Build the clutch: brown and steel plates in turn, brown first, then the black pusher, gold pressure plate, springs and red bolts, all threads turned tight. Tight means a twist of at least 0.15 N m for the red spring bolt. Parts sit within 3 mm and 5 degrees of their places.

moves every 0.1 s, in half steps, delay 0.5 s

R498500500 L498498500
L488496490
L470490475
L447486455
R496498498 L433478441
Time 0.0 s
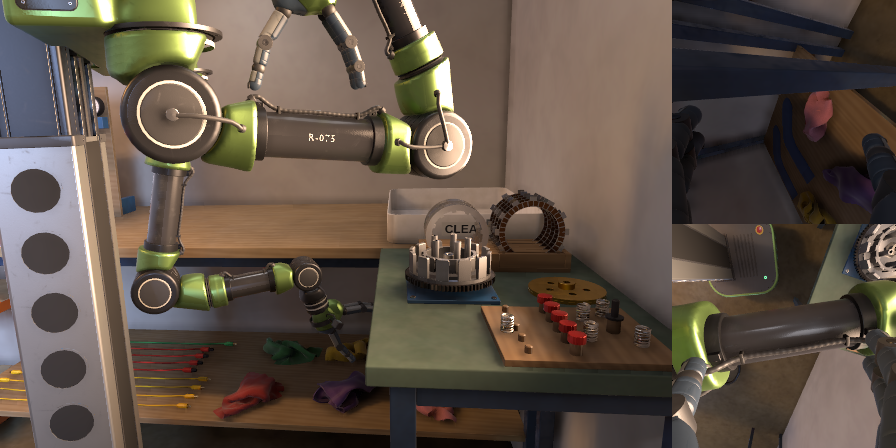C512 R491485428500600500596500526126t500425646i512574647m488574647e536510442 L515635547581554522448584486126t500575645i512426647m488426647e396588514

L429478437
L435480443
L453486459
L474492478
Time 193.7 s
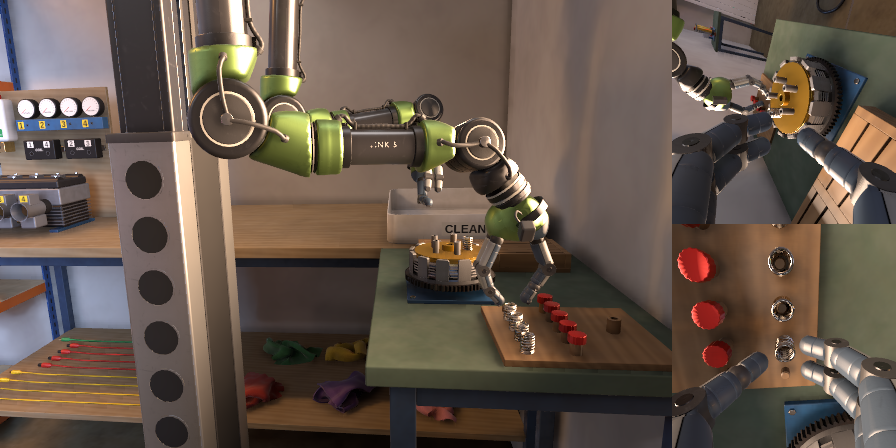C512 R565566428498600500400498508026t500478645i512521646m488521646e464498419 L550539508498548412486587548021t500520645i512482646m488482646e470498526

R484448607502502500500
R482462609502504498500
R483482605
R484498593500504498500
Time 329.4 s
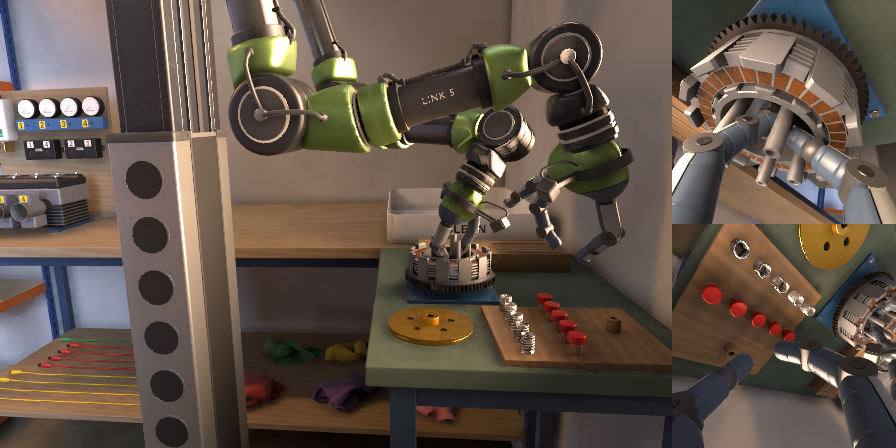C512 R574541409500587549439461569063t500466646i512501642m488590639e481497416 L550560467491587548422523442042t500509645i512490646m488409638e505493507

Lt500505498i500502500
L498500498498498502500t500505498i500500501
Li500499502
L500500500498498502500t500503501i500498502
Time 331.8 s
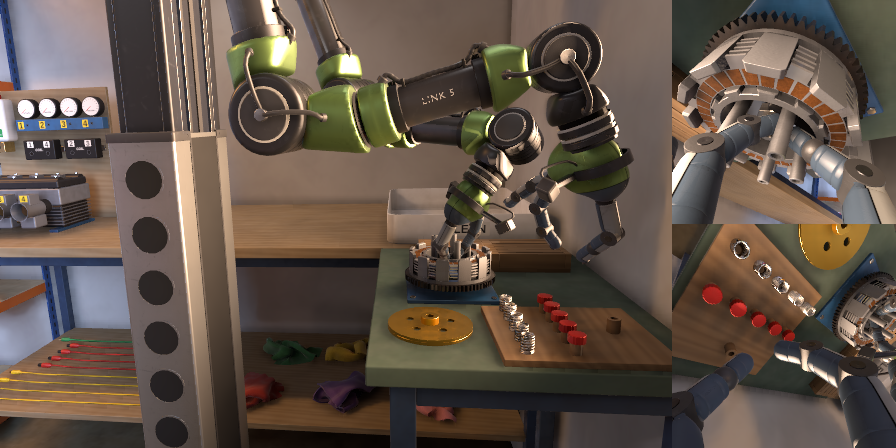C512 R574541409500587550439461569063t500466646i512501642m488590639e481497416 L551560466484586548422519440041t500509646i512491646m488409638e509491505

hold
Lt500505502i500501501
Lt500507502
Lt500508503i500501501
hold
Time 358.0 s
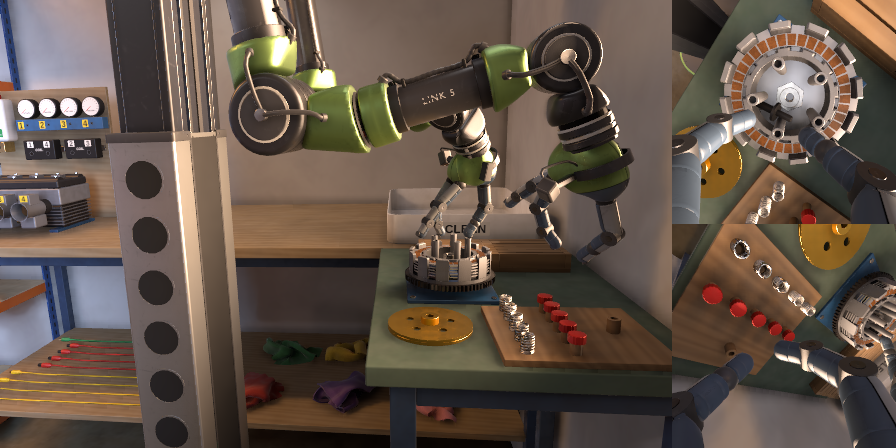C512 R574541409500587550439461569063t500466646i512501642m488590639e481497416 L555549465486598515591507541067t500523648i512467648m488409638e492497516

Lt500509499i500491499
Lt500508499i500491499
Lt500508499i500491499
Lt500508498i500491498
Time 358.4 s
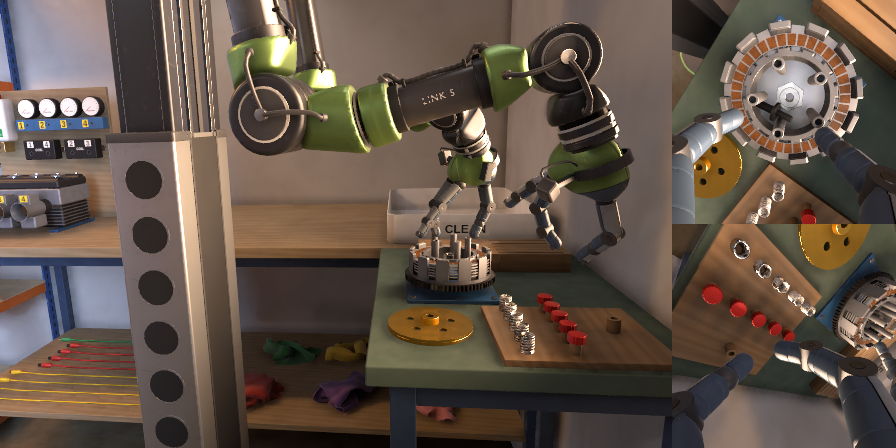C512 R574541409500587550439461569063t500466646i512501642m488590639e481497416 L555549465486598515591507541086t500536649i512457649m488409638e492497516

Lt500507498i500494499
Lt500507498i500491498
Lt500506498i500491498
Lt500504499i500491498
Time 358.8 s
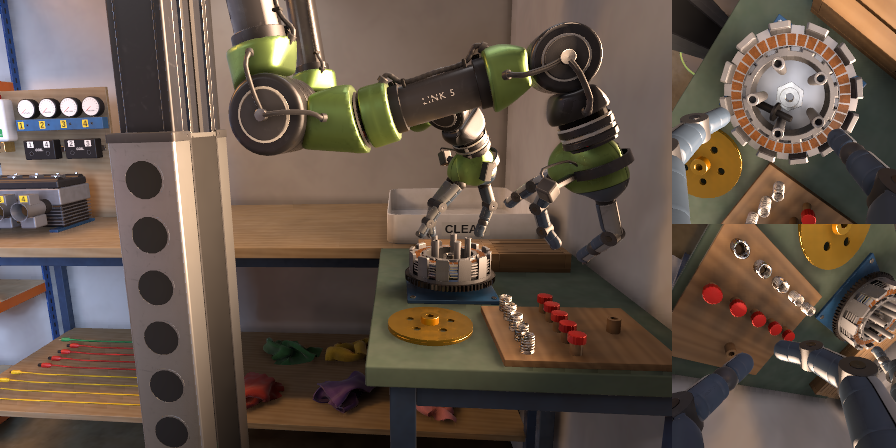C512 R574541409500587550439461569063t500466646i512501642m488590639e481497416 L555549465486598515591507541102t500547648i512447648m488409638e492497516

Li500493498
Li500494498
Li500495499
hold
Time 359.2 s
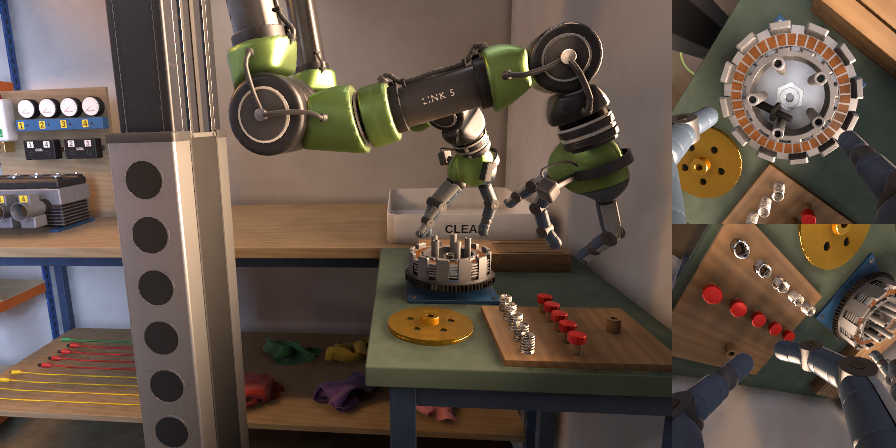C512 R574541409500587550439461569063t500466646i512501642m488590639e481497416 L555549465486598515591507541116t500556646i512437646m488409638e492497516

Li500497500
Li500497499
Li500497499
Li500497499
hold
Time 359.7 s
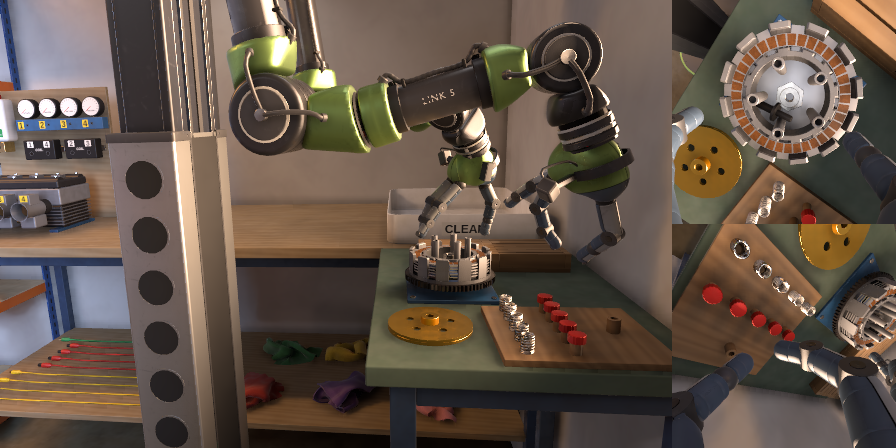C512 R574541409500587550439461569063t500466646i512501642m488590639e481497416 L555549465486598515591507541124t500559645i512427644m488409638e492497516

L496498501i500498499
L488498498500500498500i500498499
L475498493499500496500i500498500
L462498489499500494500
L454500486499500494500i500499500
L456502486499500494500i500497499
L464508489499500494500
L477516493i500497499
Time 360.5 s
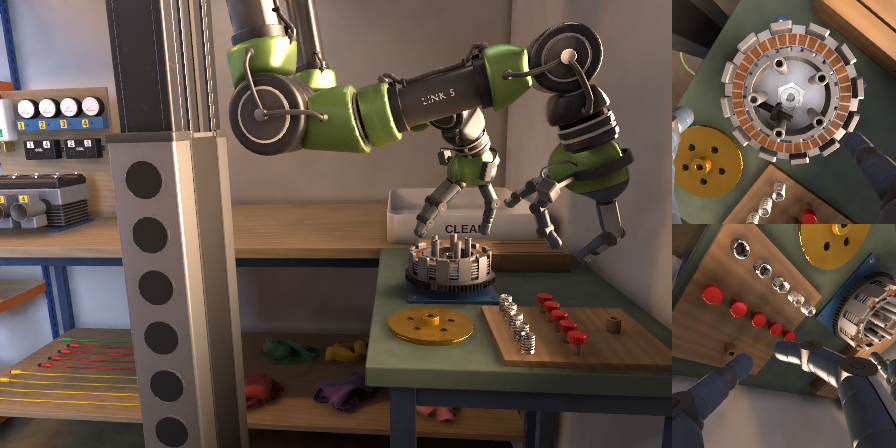C512 R574541409500587550439461569063t500466646i512501642m488590639e481497416 L554549464486598515591507541126t500559645i512421642m488409638e491497516

L488524498i500497499
L494526501
L498528502i500497499
L498524502i500497499
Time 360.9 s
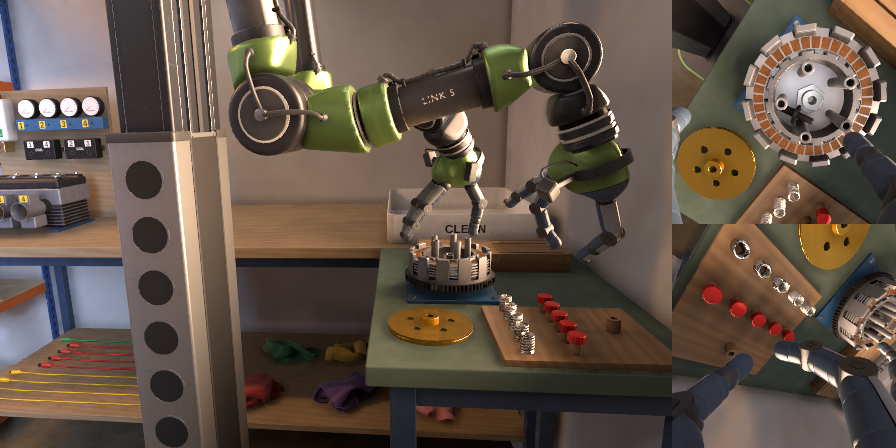C512 R574541409500587550439461569063t500466646i512501642m488590639e481497416 L548549462489598515591504541126t500559645i512420642m488409638e489498518

L498520502i500497498
L498512500i500497498
Li500497498
Li500498499
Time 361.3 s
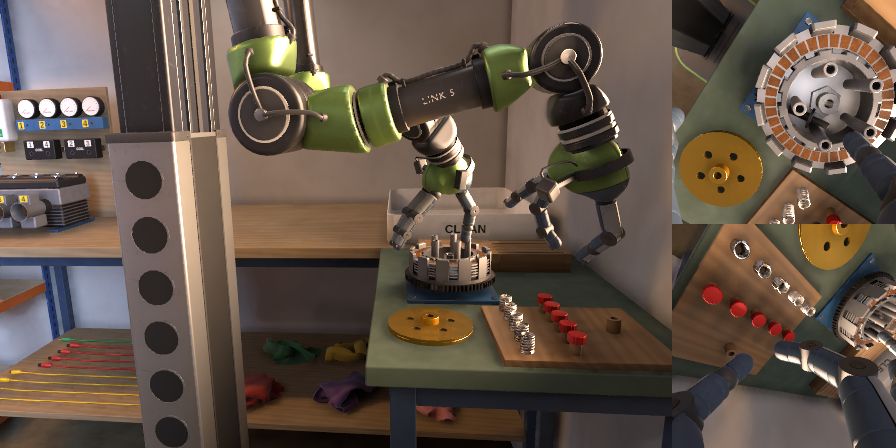C512 R574541409500587550439461569063t500466646i512501642m488590639e481497416 L545553461491599515591502541126t500559645i512415641m488409638e487498519

hold
hold
L498502502
L498506502
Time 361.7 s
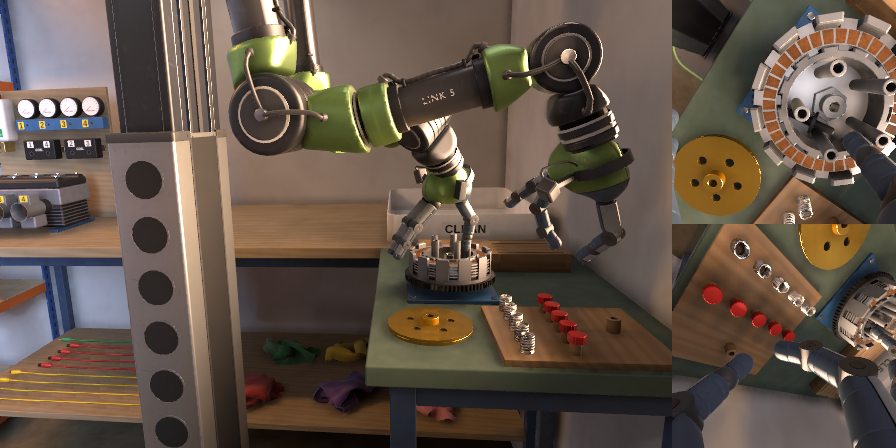C512 R574541409500587550439461569063t500466646i512501642m488590639e481497416 L545557461491599515591502541126t500558645i512412639m488409638e487498519

L498512502
L498514500
L496514501
L496512501
L496508501
L496506501
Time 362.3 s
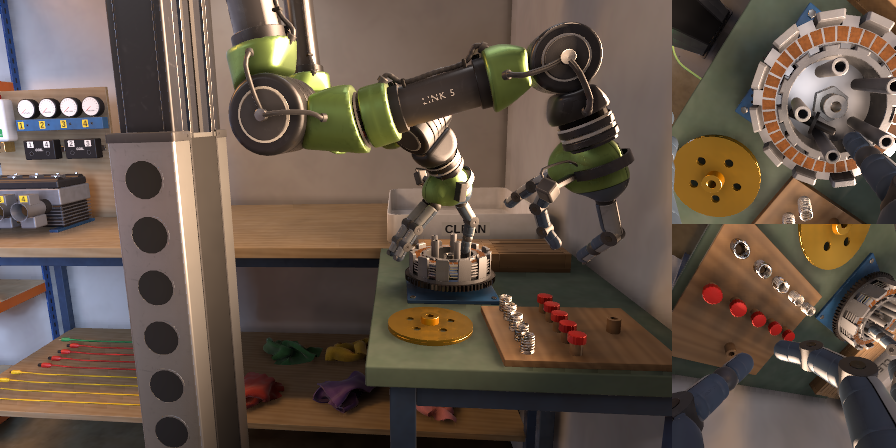C512 R574541409500587550439461569063t500466646i512501642m488590639e481497416 L545558461491599514591502541126t500559645i512410638m488409638e488498519

hold
L494502501
hold
hold
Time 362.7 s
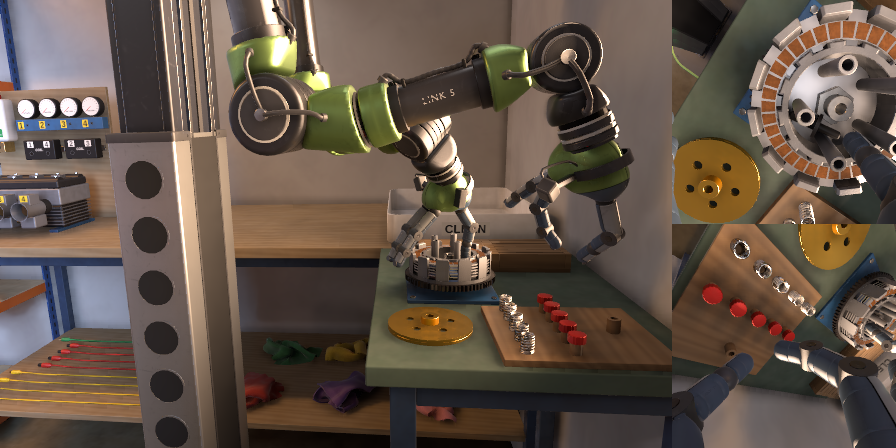C512 R574541409500587550439461569063t500466646i512501642m488590639e481497416 L544560461491599515591502541126t500559645i512410638m488409638e488498519

hold
L496500502t500499500
Lt500498500
L496500501t500497501
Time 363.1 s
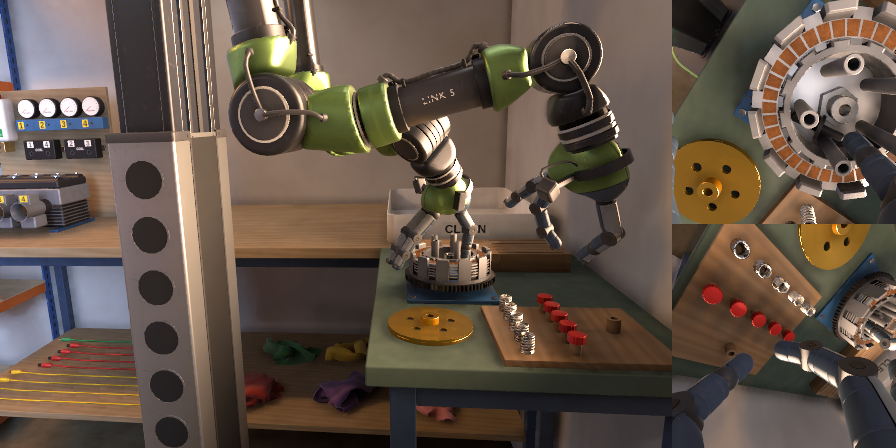C512 R574541409500587550439461569063t500466646i512501642m488590639e481497416 L544561461491599514591502541126t500559645i512410638m488409638e488498519

L496500501
L494500501t500496501
hold
Lt500495501
Lt500494501
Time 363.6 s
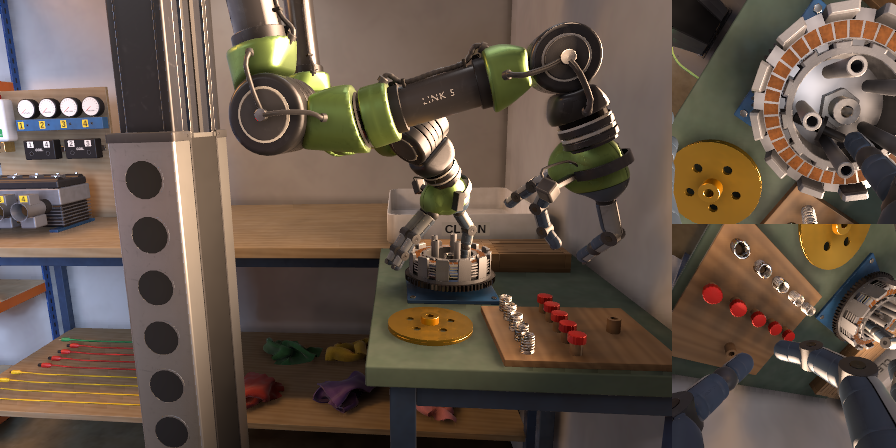C512 R574541409500587550439461569063t500466646i512501642m488590639e481497416 L544561461491599514591502541126t500559645i512410638m488409638e487498519

Lt500493501
hold
Lt500492500
hold
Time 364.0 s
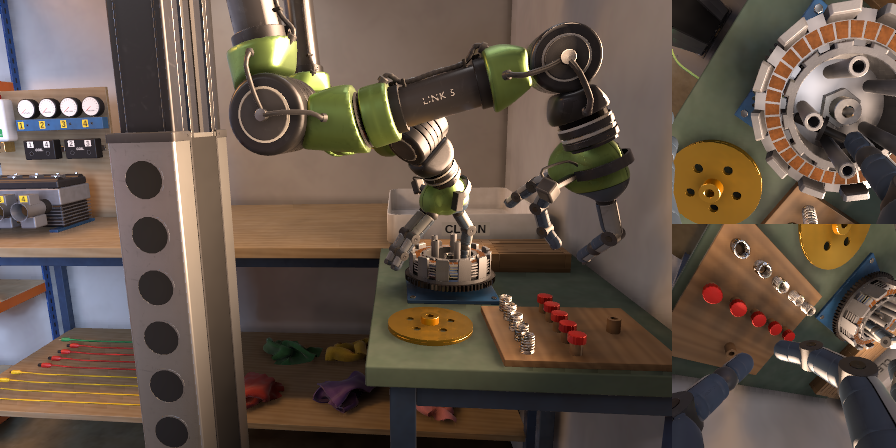C512 R574541409500587549439461569063t500466646i512501642m488590639e481497416 L544561461491599514591502541126t500559646i512410638m488409638e487498519

hold
L494498501498498502500t500493501
L492496501498496502500t500493502
L492494503t500495502
L492494503500496500500t500496502
hold
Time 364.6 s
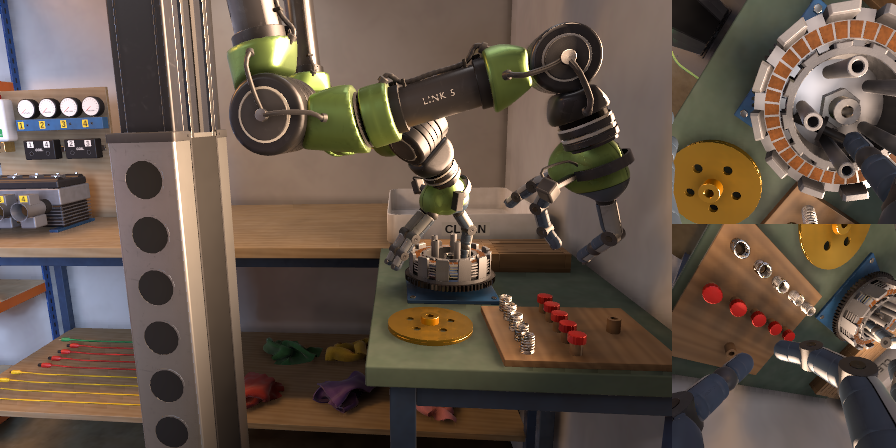C512 R575541409500587549439461569063t500466646i512501642m488590639e481497416 L544561461492599515591502541126t500558645i512410638m488409638e487498519

Lt500495502
Lt500493501
hold
Lt500495500
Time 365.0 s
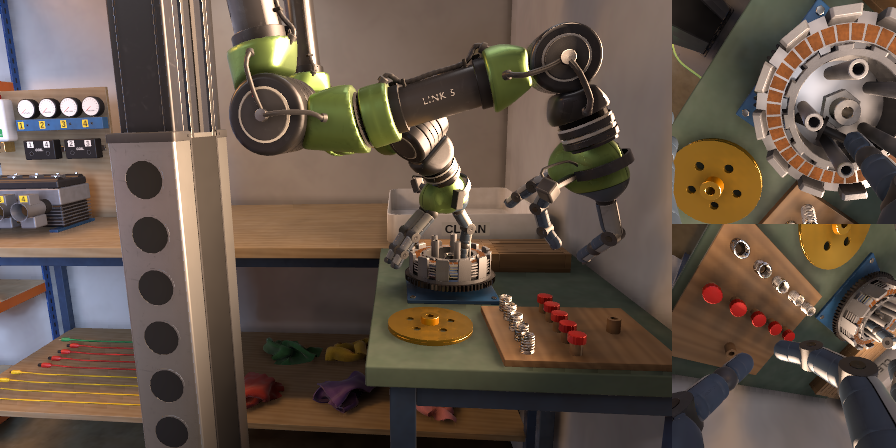C512 R574541409500587549439461569063t500466646i512501642m488590639e481497416 L543560461491599514591502542126t500559646i512410638m488409638e487498519

hold
L494498501500498502500t500497499
hold
L494496503500496502500
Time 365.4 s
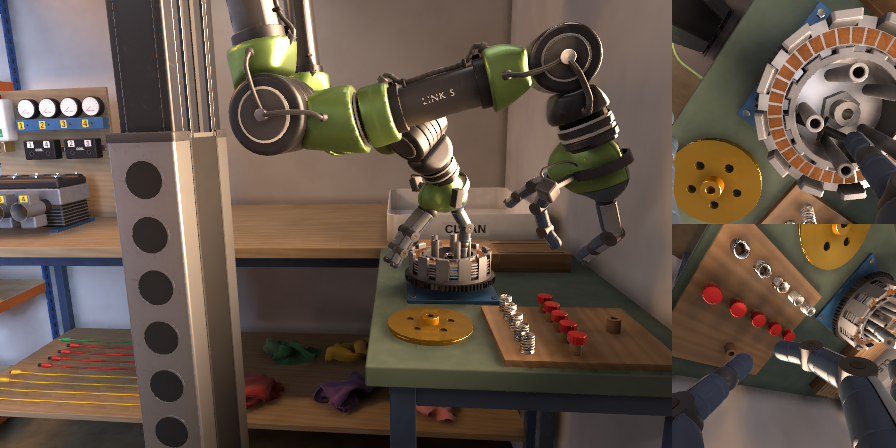C512 R574541409500587549439461569063t500466646i512501642m488590639e481497416 L543560461491599514590502543126t500560646i512410638m488409638e487498519

L494496503500496500500t500495500
L494494503500494500500t500493501
L494494503500494500500t500494502
L492494503498494502500t500496502
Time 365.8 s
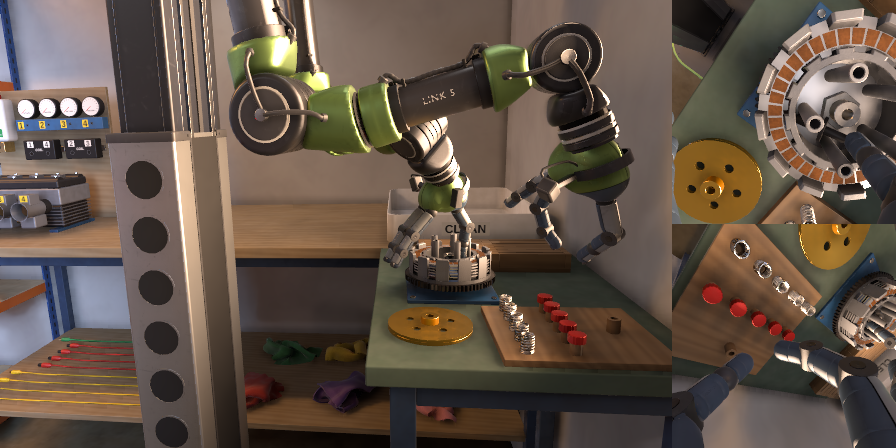C512 R574541409500587549439461569063t500466646i512501642m488590639e481497416 L543560461491599514590502543126t500560645i512410638m488409638e487498519

L492496503498494502500t500497502
L492496503500494500500t500497502
L494496503500494500500t500496502
Lt500494502
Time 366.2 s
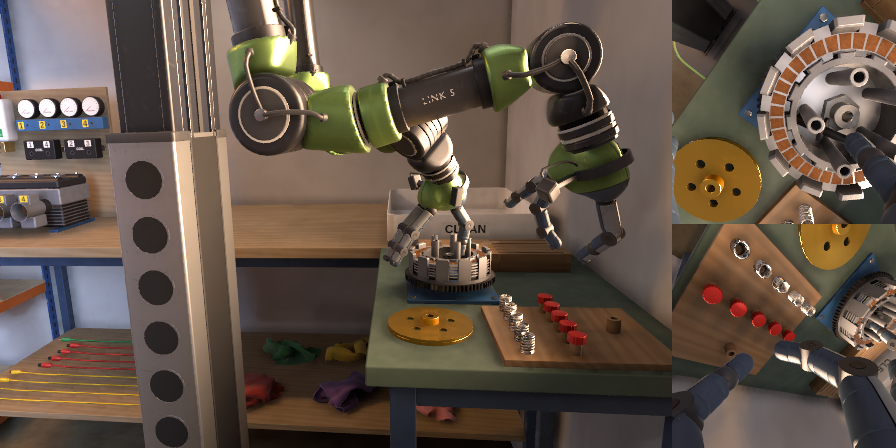C512 R574541409500587549439461569063t500466646i512501642m488590639e481497416 L543559461491599514589502545126t500559644i512410638m488409638e487498519

L496498502500496502500t500493501
Lt500494500
L496500501t500497499
Lt500499499
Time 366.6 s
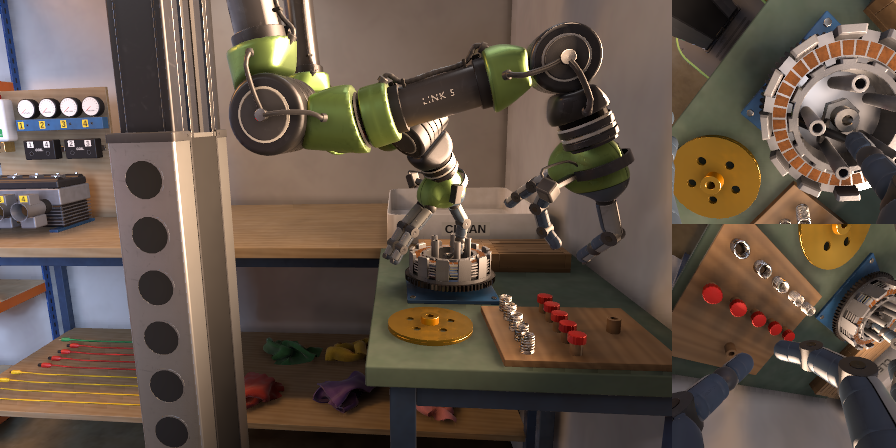C512 R574541409500587550439461569063t500466646i512501642m488590639e481497416 L542558461490599514587502548126t500560646i512410638m488409638e487498519

L496500501498500500500t500499499
Lt500497499
Lt500496500
Lt500494501
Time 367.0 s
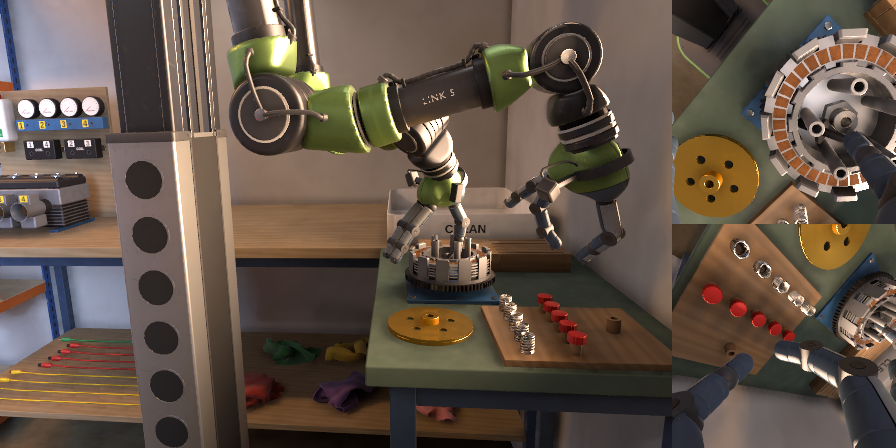C512 R574541409500587549439461569063t500466646i512501642m488590639e481497416 L542558462490599514587502550126t500559646i512410638m488409638e487498519

Lt500495502
Lt500497502
L496500501500498500500t500497502
Lt500497502
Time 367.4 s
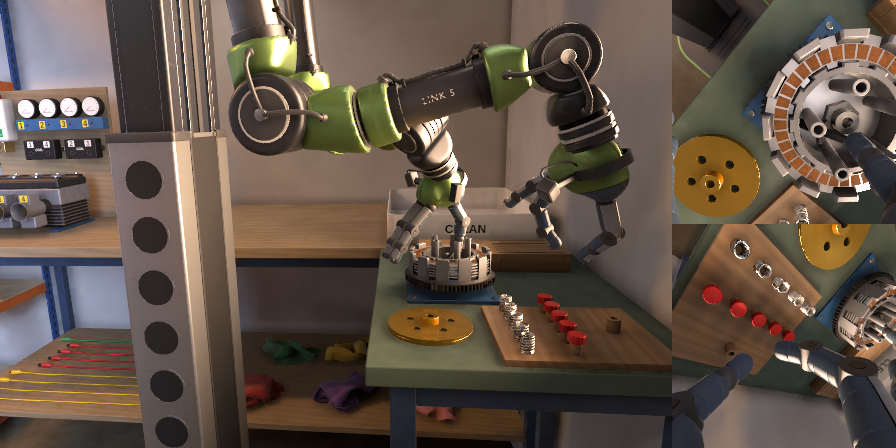C512 R574541409500587550439461569063t500466646i512501642m488590639e481497416 L542558462490599513587502550126t500560644i512410638m488409638e487498519

L496500501500496500500t500496502
L496500501
L494500501500496502500t500493501
L494500501500496502500t500495500
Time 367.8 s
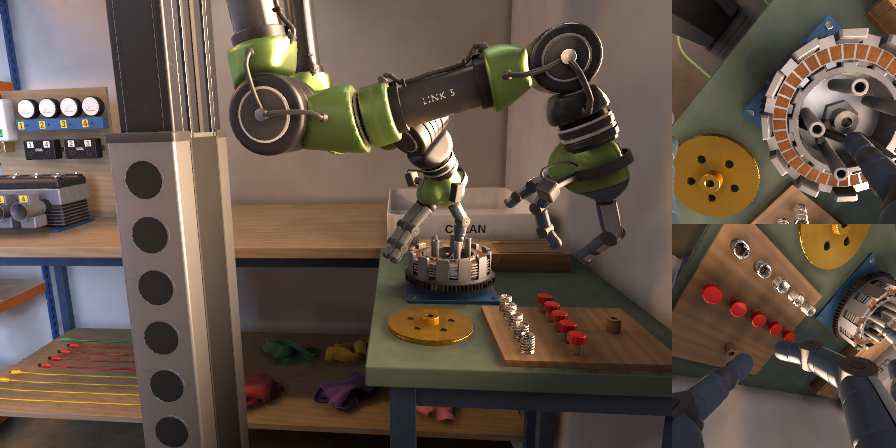C512 R574541409500587549439461569063t500466646i512501642m488590639e481497416 L542558462490599513587502550126t500559645i512410638m488409638e487498519

L494500501500496502500t500498499
L494500501498496502500t500499499
L494500501498496500500t500498499
Lt500496499
